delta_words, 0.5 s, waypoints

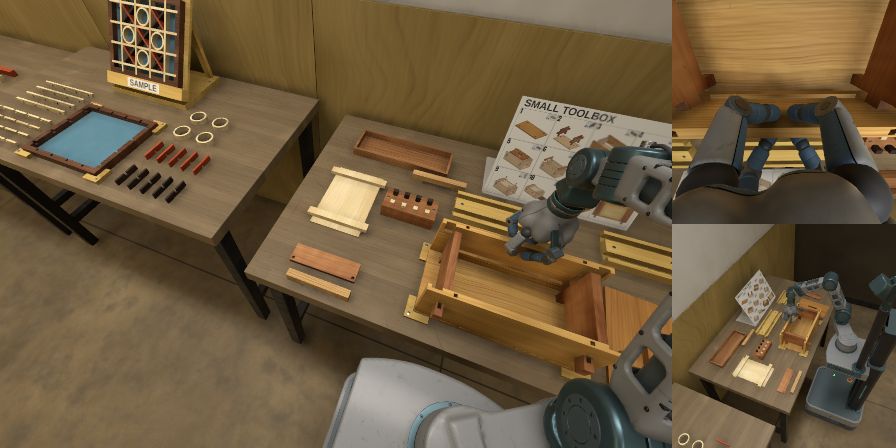R 446 617 376, -1 100 2, -39 -2 92, 21, tips 0 -19 155, 19 0 156, 0 20 156, -20 0 156. Base. Head 22 54. Camera 1544, 0 81 59, 100 0 0

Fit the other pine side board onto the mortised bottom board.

R left 4 up 1 near 12 tipaway 0 close 15t500520488i466500476m500465475r534500477 B500500500
